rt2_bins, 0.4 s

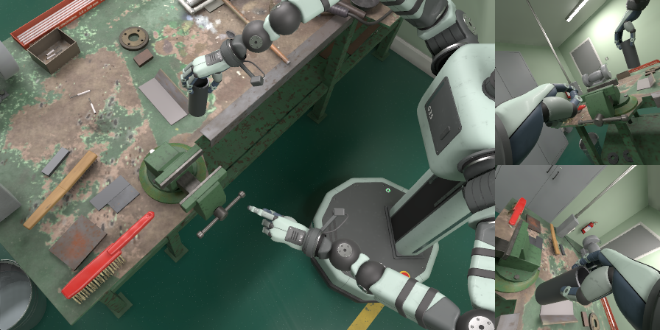R 693 -113 1097, 24 5 -97, 96 16 25, 37, tips 14 16 104, 18 63 105, 3 68 105, -11 65 102. L 538 194 1008, 47 -52 -71, -82 5 -57, 0, tips 28 -66 79, 24 -92 102, 4 -34 53, -8 -32 49. Camera 641 539 2002, -6 -44 -90, -100 3 5

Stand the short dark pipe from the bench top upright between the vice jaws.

0 137 198 139 127 133 151 186 128 128 128 128 128 128 128 128 128 128 128 128 136 118 100 105 101 121 255 128 128 128 128 128 128 128 128 128 128 128 128
